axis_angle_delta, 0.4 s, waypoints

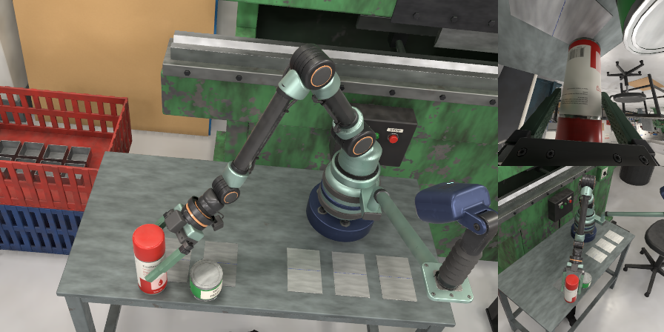R 457 251 96, 67 37 -64, -48 88 0, 74. Camera 294 854 1013, -4 -70 -71, -100 -4 9

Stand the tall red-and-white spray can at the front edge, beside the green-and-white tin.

position: -0.6 -0.3 0.4; gripper: 8.0
